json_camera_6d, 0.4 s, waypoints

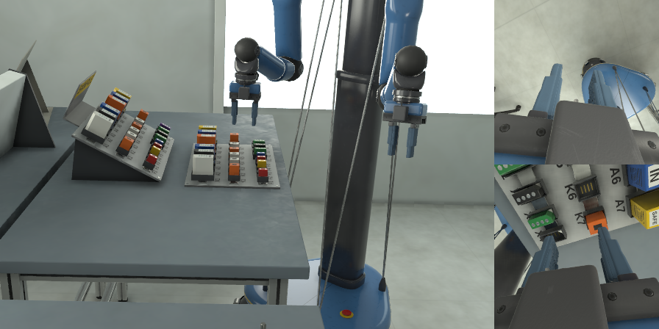R -9 -139 1833, -4 95 32, -99 -8 10, 52. L 383 -32 1438, -7 99 15, -84 -14 52, 36. Base. Camera 588, 4 -94 -34
{"right": {"position": [-0.009, -0.139, 1.833], "rotation": [-0.124, 0.310, -0.943, -0.991, -0.079, 0.105], "gripper": 0.052}, "left": {"position": [0.383, -0.032, 1.438], "rotation": [-0.538, 0.088, -0.838, -0.840, -0.137, 0.525], "gripper": 0.036}, "base": [0.000, 0.000, 0.000]}

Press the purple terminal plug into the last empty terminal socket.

{"right": {"position": [-0.139, -0.165, 1.885], "rotation": [-0.482, 0.240, -0.842, -0.872, -0.223, 0.436], "gripper": 0.052}, "left": {"position": [0.383, -0.032, 1.438], "rotation": [-0.538, 0.088, -0.838, -0.840, -0.136, 0.525], "gripper": 0.036}, "base": [0.000, 0.000, 0.000]}
